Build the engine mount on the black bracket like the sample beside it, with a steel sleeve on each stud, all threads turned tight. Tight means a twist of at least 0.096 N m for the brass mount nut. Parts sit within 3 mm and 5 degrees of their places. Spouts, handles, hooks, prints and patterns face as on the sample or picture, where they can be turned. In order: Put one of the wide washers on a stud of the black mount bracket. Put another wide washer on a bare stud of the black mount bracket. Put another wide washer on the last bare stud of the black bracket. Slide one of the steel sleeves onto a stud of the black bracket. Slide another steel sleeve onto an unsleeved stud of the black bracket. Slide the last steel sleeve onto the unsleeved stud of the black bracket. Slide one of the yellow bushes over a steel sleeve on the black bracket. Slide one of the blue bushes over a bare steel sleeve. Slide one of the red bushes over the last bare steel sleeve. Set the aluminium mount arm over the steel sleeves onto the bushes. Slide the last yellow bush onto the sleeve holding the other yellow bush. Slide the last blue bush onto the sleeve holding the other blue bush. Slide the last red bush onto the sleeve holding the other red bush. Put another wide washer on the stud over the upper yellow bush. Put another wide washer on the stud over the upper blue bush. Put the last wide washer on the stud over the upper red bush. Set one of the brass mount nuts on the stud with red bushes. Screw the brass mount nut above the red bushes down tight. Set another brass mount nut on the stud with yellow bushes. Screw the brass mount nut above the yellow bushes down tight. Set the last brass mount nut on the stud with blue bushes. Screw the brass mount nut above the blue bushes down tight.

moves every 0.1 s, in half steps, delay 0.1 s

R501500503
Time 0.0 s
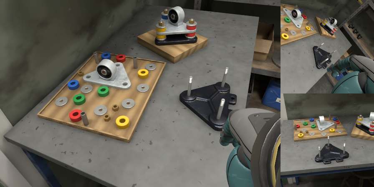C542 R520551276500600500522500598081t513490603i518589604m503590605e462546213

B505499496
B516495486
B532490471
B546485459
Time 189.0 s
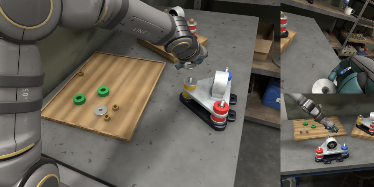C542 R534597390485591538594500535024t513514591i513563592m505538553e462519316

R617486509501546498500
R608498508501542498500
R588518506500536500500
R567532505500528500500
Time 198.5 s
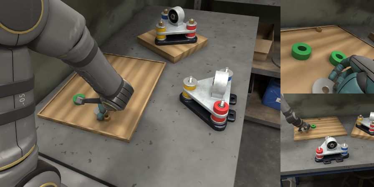C542 R460624370459591501502500600025t513513591i513565592m505537562e461516309

R500502500t500503499i500497499m500500499
R498506499m500500497
Rt500504499i501496499
R497506501m500500497
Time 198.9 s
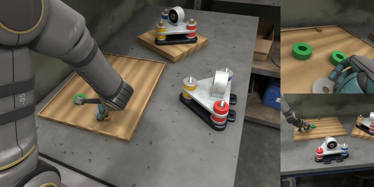C542 R460624370459591501502500600024t514514590i513564591m505537561e461516309

Rm500500498
R500504500i500495499m500500498
Rt499504500m500500498
hold
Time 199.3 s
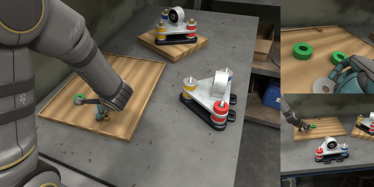C542 R460624370459591501502500600024t514514590i514564591m505537558e461516309

Rt499506500i501493499m500500498
hold
Rt499507499i501492498m500500498
hold
R502502501m500500498
R502496501
R504486501500502500500
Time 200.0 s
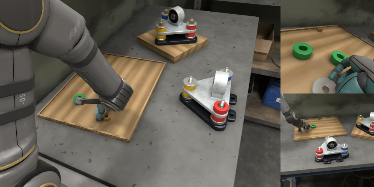C542 R460624370459591501502500600024t514514590i513564591m505537554e461516309

R514472500500504500500m500501499
R529460500500506500500t500505499i501495499m500501499
R556458499502510501500t500503499i501497499
R579462501502514501500
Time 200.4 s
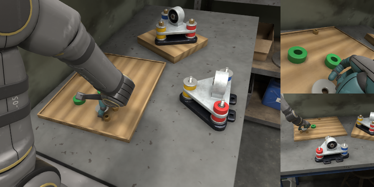C542 R463619370459591502505500600024t513514591i514564591m505538553e459514306

R604464500500520500500m500500501
R618464498500522500500i500497499
R623462494500524500500
R625462491500524500500
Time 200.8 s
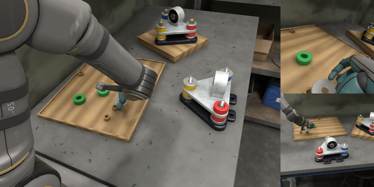C542 R480613371460591507516500599024t513514591i514564591m505538554e461514303

R624462488500526500500
R626462486498526499500
R623460482500526500500
R623460482500526500500
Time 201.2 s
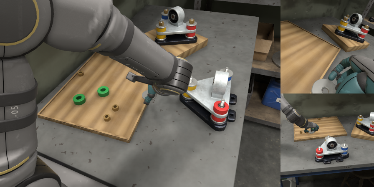C542 R502606369461591512531500595024t513514591i514564591m505538554e465515303

R622460477500526500500
R622460474501528498500
R620458470499528497500
R616462468501526498500
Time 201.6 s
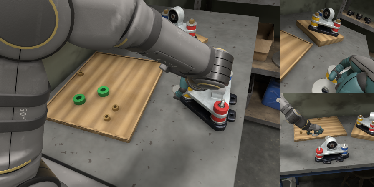C542 R523599365463591519546500589024t513514591i514564591m505538554e470517304

R609474468500524500500
R601492469500524500500t500504499i500496499
R580512475500520500500t500505499i500495499m500500499
R558526479500514500500t500504499
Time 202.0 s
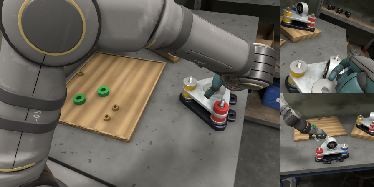C542 R542595360467591524559500581024t513514591i513564591m505538554e476520306

R533530486501508498500t500503499i500496499
R519526494i500497499m500500501
R508516498
R503508499498502499500
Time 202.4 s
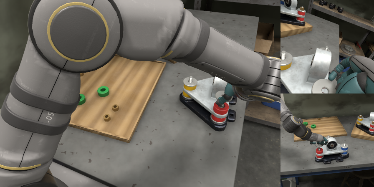C542 R549600357468591526563500578024t513514591i513564591m505538554e481523308

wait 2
R499498502
hold
R499500502
R499504502502500501500
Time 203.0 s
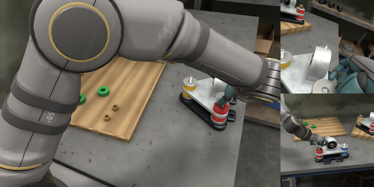C542 R549601357469592525563500577024t513514591i513564591m505538554e481523308

R499506502
R500508500
R500508500
R500508500
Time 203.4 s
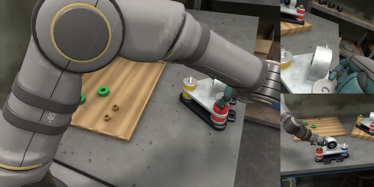C542 R549602357468591526563500578024t513514591i513564591m505538554e482524308

R500510500
R500514500
R500520500
R500522500
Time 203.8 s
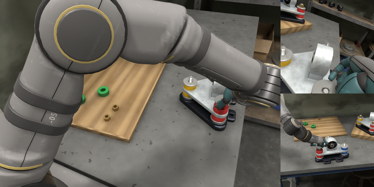C542 R549604357468591526563500578024t513514590i513564591m505538554e482524308

R500520500
R500516500
hold
hold
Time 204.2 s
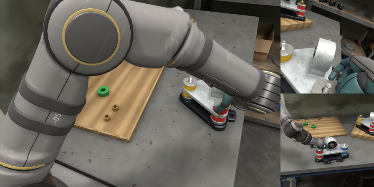C542 R549607357468591526563500578024t513514590i513564591m505538554e484525309

hold
R502498501t500502500
Rt500501500i500499500
Rt500499500i500501500
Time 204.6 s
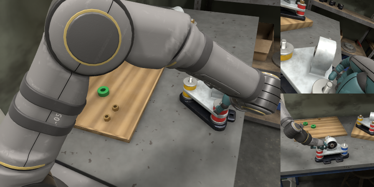C542 R549608357468591526563500577024t513515590i513564591m505538554e484525309

Ri500502500
Rt500497500i500503500
Rt499495501i499505501m500499503
Rm500500505
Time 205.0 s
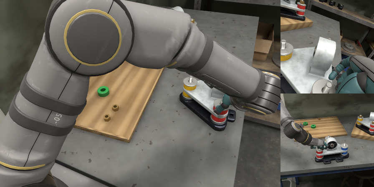C542 R549607357468591526563500578026t513513591i513566591m505538554e484525309

Rt500497500i500503500m500500505
R500498500t500499500m500500505
R500492500
R499482502
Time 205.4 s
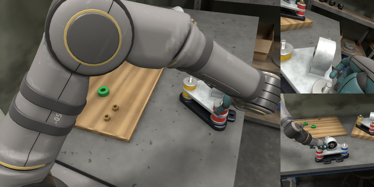C542 R549607357468591526563500577032t513509591i513570592m505537560e484525309

R496466502500498500500
R489452502498496499500m500500501
R472442505498488496500
R453442509495482494500
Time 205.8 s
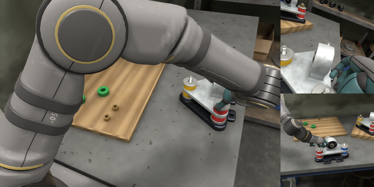C542 R548602357468591526563500578032t512509591i513570592m505537562e482524308

R437458515494472491500
R433480517492468490500
R441498516494474491500
R456502511
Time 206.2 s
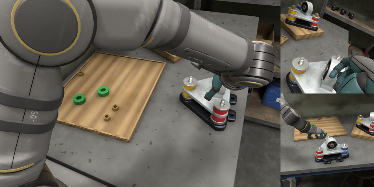C542 R539595359470594518551499586032t512509591i513570592m505537562e475519305

R475502505
R489500502
hold
hold
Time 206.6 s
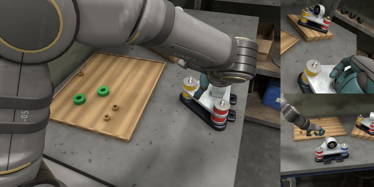C542 R533595360471594515546500589032t512509591i513570592m505537562e471517304

hold
Rt501498503i499502504
Rt502494509i499508510
Rt501487512i499515512
Rt499483509i500514508
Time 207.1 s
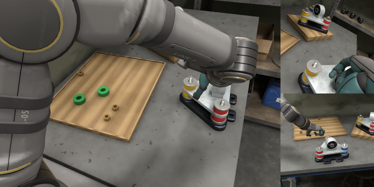C542 R533595360471594515546500589038t514506597i512576599m505537562e471517304

Rt499486504i501510503
Rt499493500i501504500
Rt500497500
hold
hold
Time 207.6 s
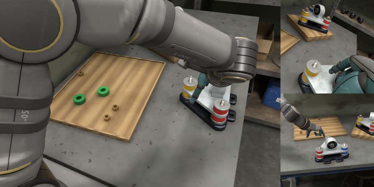C542 R533595360471594515546500589061t513489603i513589604m505537562e472517304

R493494503500496500500t500502500i500495501
R485492504499494497500t500507501i500488501
R468496507498488496500t500512501i500484501
R452504511497482493500t500515501i500486501
R432516514495474489500t500513500i500487500
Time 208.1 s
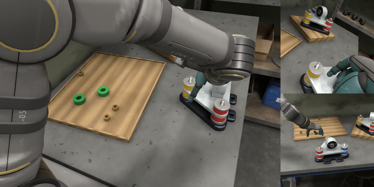C542 R530594361472595514543500590050t513495604i513578605m505537562e470516303

R414524519495468487500t500512500i500488500
R399534521496462485500t500513500i500494500
R388538523496458485500i500495500
R385540523497456483500t500503500
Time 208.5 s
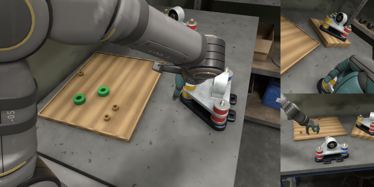C542 R517598363477597507526500596027t513511604i513564605m505537562e465514301

R382538524498456482500t500502500
R382538524498456482500i500497500
R382538524500458483500t500506499i500493499m500500499
R391538522501460484500t500501500i500499500m500499500
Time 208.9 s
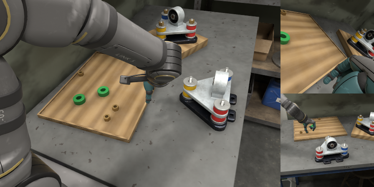C542 R497605367487599500500500600021t513516605i513561605m505537562e460513298

R399536521503462485500t500501500i500501500
R417534516502468487500m500500501
R433532513502474489500
R458530508502484494500
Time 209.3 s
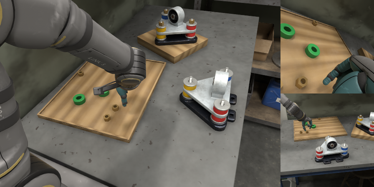C542 R479612371497600499477500597018t513518604i513560605m505536562e457512298

R477524506
R492516502500496500500
R497508501
hold
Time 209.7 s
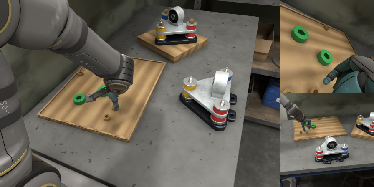C542 R473616372500600500470500595019t513518604i513561605m505537563e457513301

hold
R502510501t500503500i500498500
R502520501t500505500i500495500
R500522500t500505500
